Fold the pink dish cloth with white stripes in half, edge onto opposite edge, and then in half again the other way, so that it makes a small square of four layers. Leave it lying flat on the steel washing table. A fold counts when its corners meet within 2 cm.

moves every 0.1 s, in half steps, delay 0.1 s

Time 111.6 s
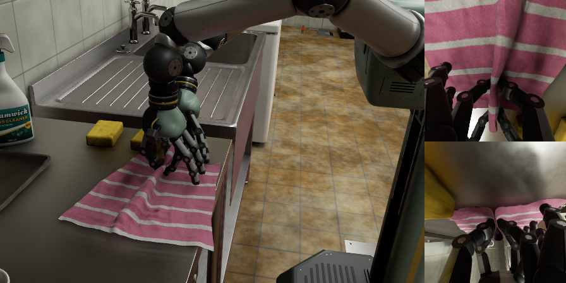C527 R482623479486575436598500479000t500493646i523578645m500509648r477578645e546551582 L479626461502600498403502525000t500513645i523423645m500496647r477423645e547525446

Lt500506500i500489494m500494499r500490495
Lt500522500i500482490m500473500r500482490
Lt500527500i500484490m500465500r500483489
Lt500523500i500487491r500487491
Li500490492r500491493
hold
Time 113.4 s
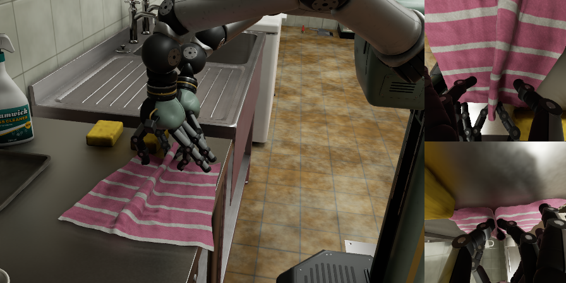C527 R482624479486575436598500479000t500493646i523578645m500509648r477578645e546551582 L478617458501600498403502525062t500540645i523397629m500461647r477397629e549521446

L490474434
L488492417500498500500
L486500407
L486502400498498500500
L487502403498498500500e474536508
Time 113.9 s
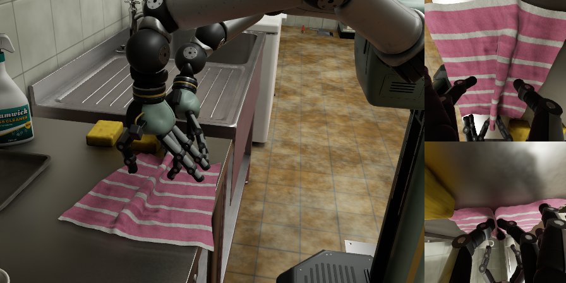C527 R482624479486575436598500479000t500493646i523578645m500509648r477578645e546551582 L474615434502600497403503524062t500540645i523397629m500461647r477397629e548523446

L487502411498498500500
L490502426
L492500443500498500500
L496500462
L500498480
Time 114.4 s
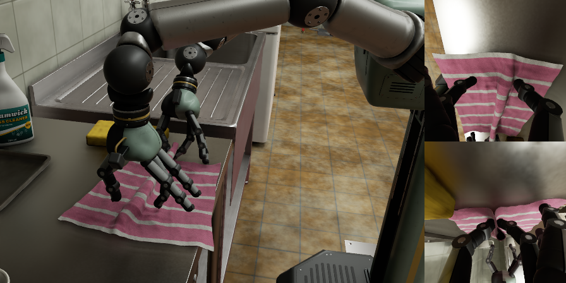C527 R482624479486575436598500479000t500493646i523578645m500509648r477578645e546551582 L471615415503600498403503522062t500540645i523397629m500461647r477397629e542531448

hold
hold
hold
hold
hold
L502502500
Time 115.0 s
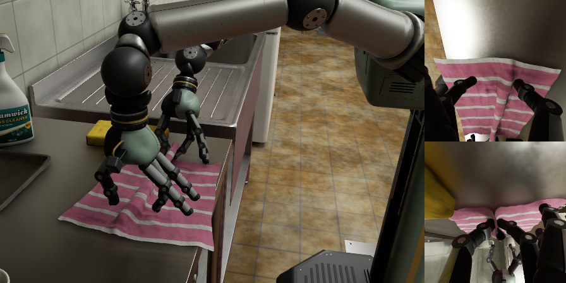C527 R482623479486575436598500479000t500493646i523578645m500509648r477578645e546551582 L471615414503600497403503522062t500540645i523397629m500461647r477397629e542531449

L496518499
L488534499500502500500
L486550499500504500500
L490558498
L498550500500502502500
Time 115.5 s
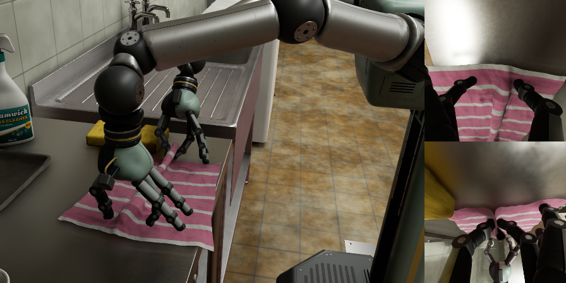C527 R482624479486575436598500479000t500493646i523578645m500509648r477578645e546551582 L468626413503600497403504524062t500540645i523397629m500461647r477397629e538540450

L504534501
L508522502
L506516501
L504512501499500496500
L504510501
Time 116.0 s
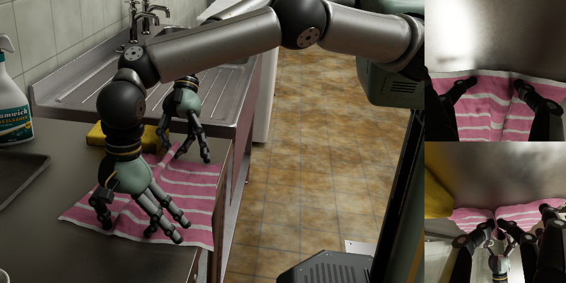C527 R482623479486575436598500479000t500493646i523578645m500509648r477578645e546551581 L467629413501600497403502524061t500540644i523397629m500461646r477397629e538540449

hold
L508508502t500502501m500500501
hold
Lt500502501
Lt500502501
Lt500502501
Lt500499501m500502500
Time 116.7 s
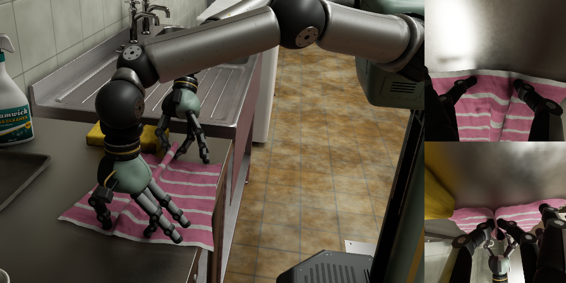C527 R482623479486575436598500479000t500493646i523578645m500509648r477578645e546551582 L467628413501600497403502524061t500540645i523397629m500461647r477397629e538540449

L506508501t500495500m500505500
L506506501
Lm500505500
Lt500495500m500505500
Lm500505500
Lt500495500m500505500
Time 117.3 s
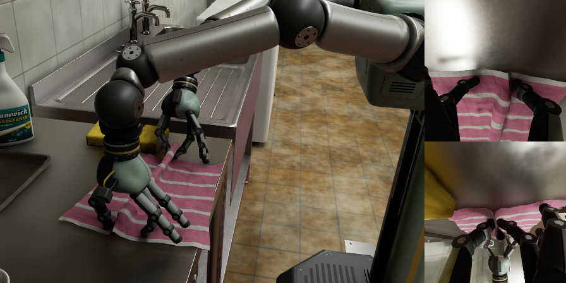C527 R482623479486575436598500479000t500493646i523578645m500509648r477578645e546551582 L467628413502600497403502525053t500537645i523397629m500467647r477397629e538540449

Lm500505500
L506504501t500495500m500505500
Lm500505500
L506506501t500496500m500505500
L508506502t500496500m500505500
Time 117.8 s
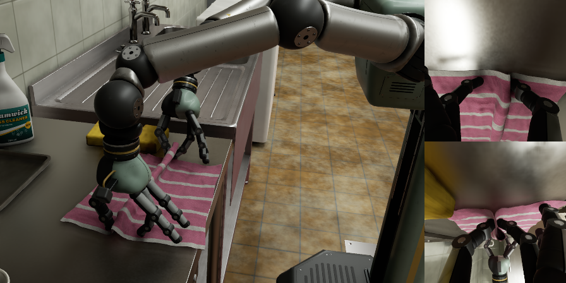C527 R482623479486575436598500479000t500493646i523578645m500509648r477578645e546551582 L467628413502600497403502525041t500533644i523397629m500474646r477397629e538540449

Lm500505500
Lt500496501m500505500
Lt500496501m500505500
Lm500504500
Lt500496500m500505500
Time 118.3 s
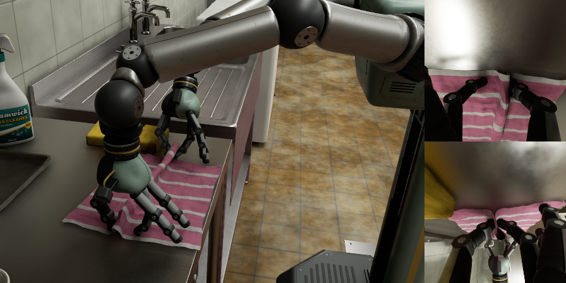C527 R482623479486575436598500479000t500493646i523578645m500509648r477578645e546551582 L467628413502600497403502525031t500529645i523397629m500481646r477397629e538540449

Lt500495500m500505500
L508504502
Lt500496500m500505500
L506506501t500496500m500505500
Lt500496500m500505500
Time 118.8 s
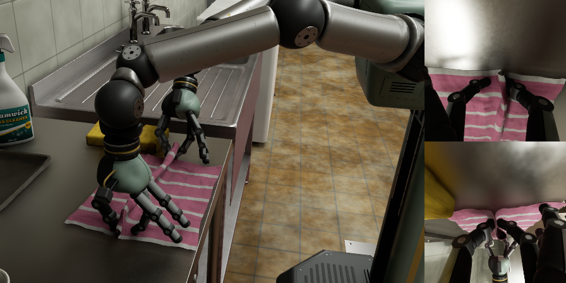C527 R482623479486575436598500479000t500493646i523578645m500509648r477578645e546551582 L467628413502600497403502524019t500524644i523397629m500487646r477397629e538540449

Lm500505500
Lt500497501m500505500
Lt500497501m500504500
Lt500497501m500504500
Lt500496500m500505500
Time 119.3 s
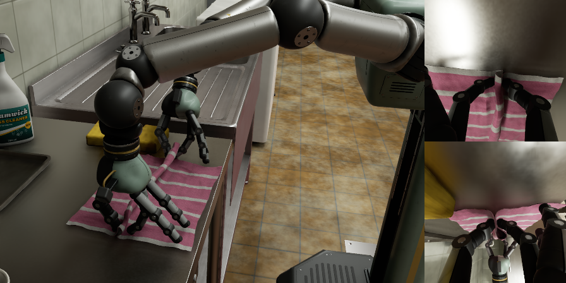C527 R482623479486575436598500479000t500493646i523578645m500509648r477578645e546551582 L467628413502600497403503524010t500520644i523397629m500493646r477397629e538540449

Lt500496500
Lm500505500
Lt500497501m500504500
Lt500497501
Lt500496501
L506506501t500498499i500501501m500505498
Lt500493497i500504504m500512494r500504503
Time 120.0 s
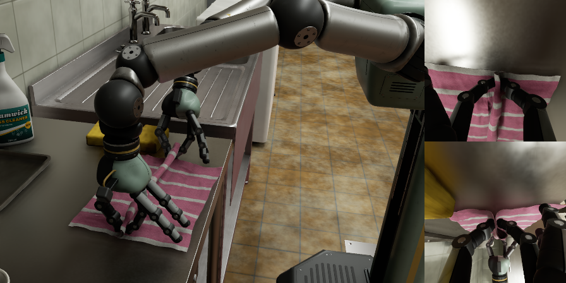C527 R482623479486575436598500479000t500493646i523578645m500509648r477578645e546551582 L467628413502600497403503524001t500515645i523397629m500497647r477397629e538540449

L508506502t500490495i500506505m500518490r500506505
Lt500489496i500506505m500518491r500506505
Li500506505r500506505
Li500506505r500506505
Li500507505r500507505
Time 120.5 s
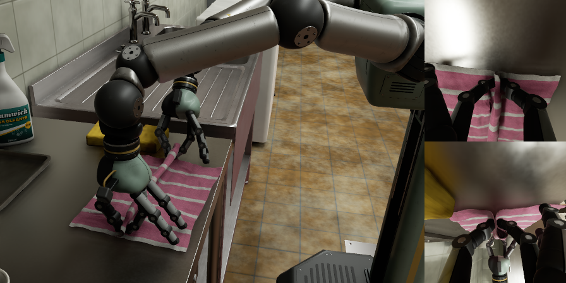C527 R482623479486575436598500479000t500493646i523578645m500509648r477578645e546551582 L467628413502600497403503524000t500516644i523405636m500498647r477405636e538540449

Lr500507505
hold
L506502501i500504502r500504503e494506507
R502492500 L506492501i500504503e496500507
R504484501 L506480501i500505503r500501500e496496509
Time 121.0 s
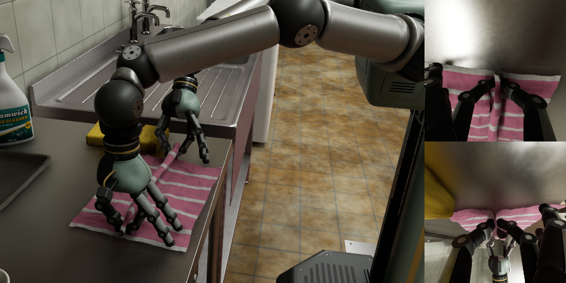C527 R482623479486575436598500479000t500493646i523578645m500509648r477578645e546551582 L467628413503600497403503524000t500516645i523413641m500498647r477413641e538539449

R503478503 L503466503r500499499
R503476505 L505458503i500500499
R503480503 L505464503i500500499
R503486503 L506476501i500502501
L504488501i500505503
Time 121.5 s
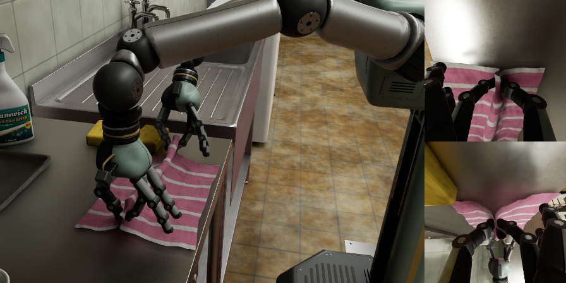C527 R482618479486575436598500479000t500493646i523578645m500509648r477578645e546548582 L468620413503600497403503524000t500516645i523416642m500498647r477416643e539534451

Li500506503
Li500503501
hold
Li500501500
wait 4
R503504503 L505508503
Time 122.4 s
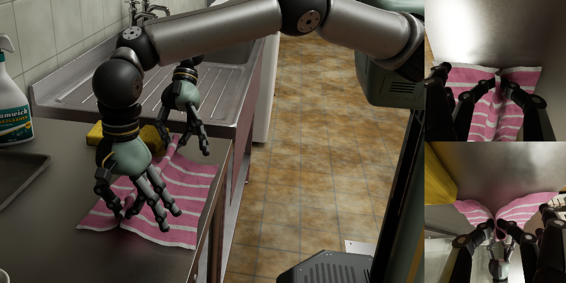C527 R482618479486575436598500479000t500493646i523578645m500509648r477578645e546548582 L467620413503600497403503524000t500516645i523422645m500498647r477416643e539534451

R503508503 L505520503
R504514501 L505530503
R504514501 L506532501
R503512503 L506526501
R503506503 L506516501
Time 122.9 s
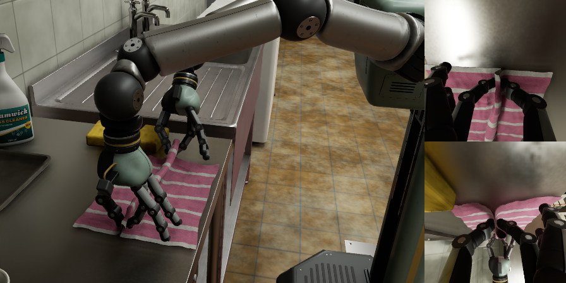C527 R482622479486575436598500479000t500493646i523578645m500509648r477578645e546550582 L468627413503600497403504524000t500516645i523422645m500498647r477416643e539537449

R503502503 L505506503
hold
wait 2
Lr500497498
Lt500494497i500496498m500510494
Lt500508500i500487493m500488500r500489492
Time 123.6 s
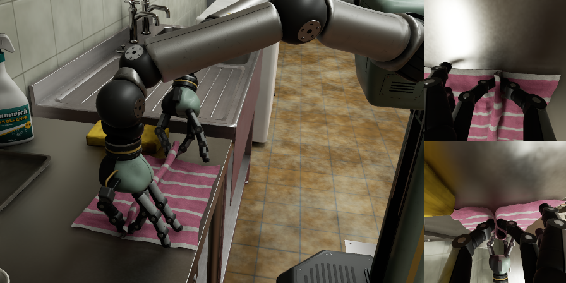C527 R482623479486575436598500479000t500493646i523578645m500509648r477578645e546550582 L468628413502600497403503524000t500515645i523422645m500498647r477416643e539537449

Lt500522500i500481489m500468500r500483487
Lt500525501i500483489m500463501r500484488
Lt500526500i500487491m500469499
Lt500521499i500492493m500479498r500493495
Lt500516499i500495496m500491499r500496497
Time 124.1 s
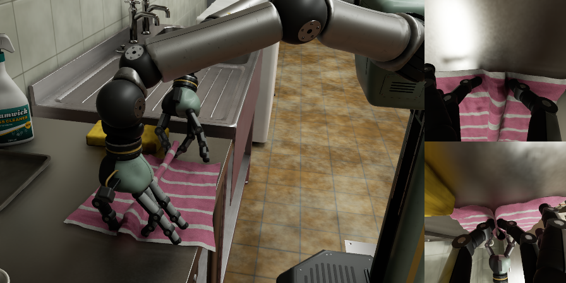C527 R482622479486575436598500479000t500493646i523578645m500509648r477578645e546550582 L468628413502600497403503524051t500535645i523402633m500466647r477404635e539537449

Lt500511499m500499500r500496497
L503500503t500500501m500505500r500496496
L503500503t500484500i500503502m500519498r500499499
L504500501t500472497i500505505m500533493r500502502
L504502501t500466493i500506505m500538487r500505504
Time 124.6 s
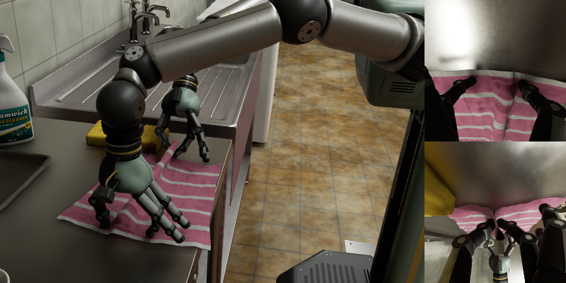C527 R482622479486575436598500479000t500493646i523578645m500509648r477578645e546550582 L468629413502600497403503525056t500542644i523399631m500468645r477401633e539537449

Lt500498501i500501500m500492502r500503502
L504502501t500513503i500496497m500476506r500495496
Lt500524504m500471507r500493494
Lt500523503m500485502
Lt500519501r500497497
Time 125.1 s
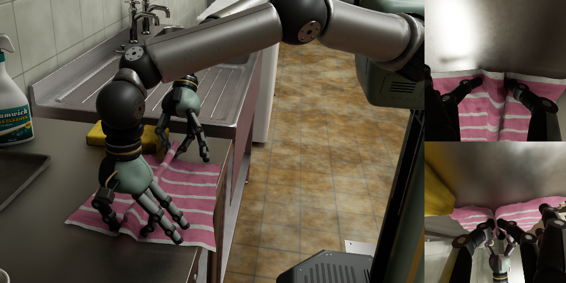C527 R482622479486575436598500479000t500493646i523578645m500509648r477578645e546550582 L468628413502600497403503524053t500536644i523398629m500465646r477399631e539538449

Lt500514500
Lt500509500
L505504503t500505500
L505502503t500501500m500499500
Lt500499500
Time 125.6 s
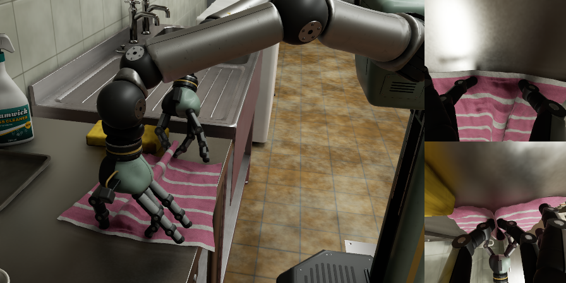C527 R482623479486575436598500479000t500493646i523578645m500509648r477578645e546551582 L468629413502600497403502524070t500549645i523397629m500462646r477398629e539537448

Lt500497501
Lt500495501m500498500
Lt500494501
Lt500493500m500499500
L506504501t500493500
Lt500493500
Lt500493500
hold
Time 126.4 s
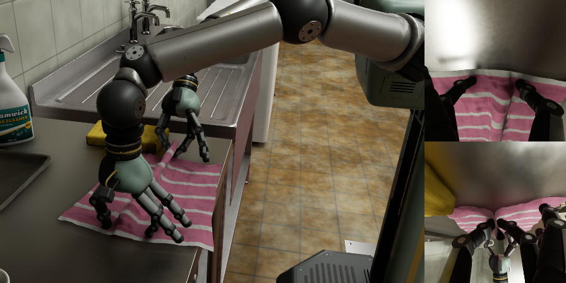C527 R482622479486575436598500479000t500493646i523578645m500509648r477578645e546550582 L468628413502600497403502525065t500543645i523397629m500461646r477398629e539537448

Lt500494500
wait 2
Lt500497500
Lt500498500
L506504501500500500500
L506506501t500499500
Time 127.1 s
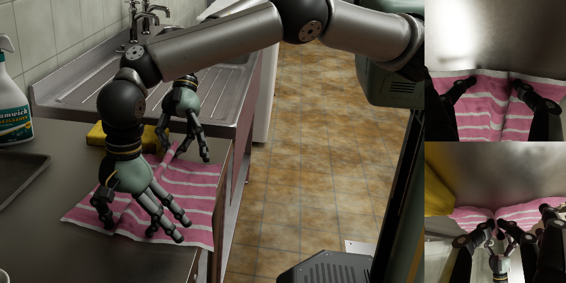C527 R482623479486575436598500479000t500493646i523578645m500509648r477578645e546550582 L468629413501600497403502525060t500539645i523397629m500461646r477398629e540537448

hold
L506506501t500500501m500501500
hold
Lt500501501m500501501
Lt500501500
Lt500502500
L506508501t500498500m500502500
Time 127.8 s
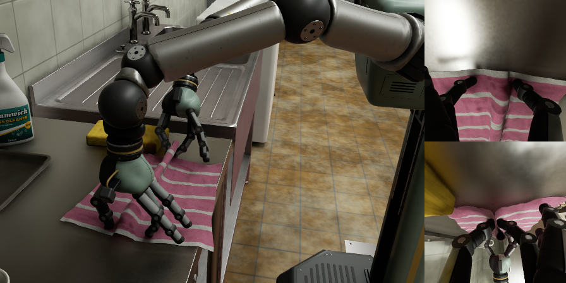C527 R482622479486575436598500479000t500493646i523578645m500509648r477578645e546550582 L468629413501600497403502525060t500539645i523397629m500461647r477398629e540537448

L508508500t500495500m500505500
L510506500
L513506499m500505500
L513506499t500495500m500505500
L513506499t500495500m500505500
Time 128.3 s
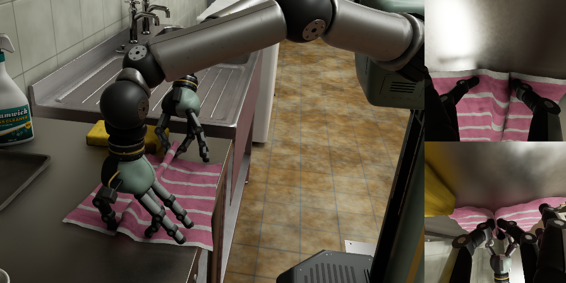C527 R482623479486575436598500479000t500493646i523578645m500509648r477578645e546551582 L469629413501600497403502525052t500536645i523397629m500467646r477398629e541536447

L512506501t500495500m500504500
L512506501t500493499i500501501m500511498r500501501
Lt500480495i500504503m500529491r500504504
Lt500470490i500506505m500541482r500506505
Lt500477493i500506505m500527489r500506505
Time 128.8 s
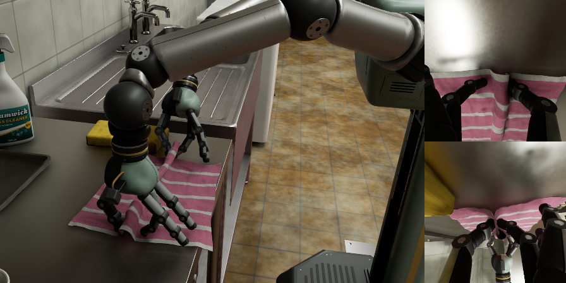C527 R482623479486575436598500479000t500493646i523578645m500509648r477578645e546550582 L470629413501600497403502525008t500519641i523401632m500494639r477400632e542535446

Lt500513504i500496497m500477508r500497497
L503496503500500500500t500520506m500468511
L503498503t500523506m500466509
Lt500520504m500486502r500498498
Lt500515502m500493501
